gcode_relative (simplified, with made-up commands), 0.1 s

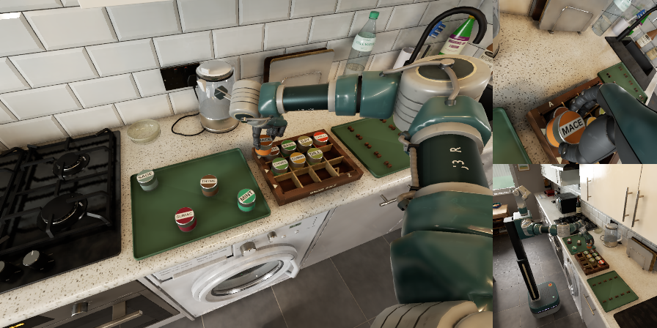R 589 -259 1032, 0 1 -100, 49 -87 -1, 45, tips 16 15 124, 24 75 125, 6 75 125, -10 43 56, -22 41 51. Base. Head -20 49. Camera 128 -31 1508, 62 -22 -75, -34 -94 0

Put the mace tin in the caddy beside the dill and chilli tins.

G91 G1 X-4.7 Y-22.1 Z-0.5 A0.2 B-0.1 C1.1 S30.0
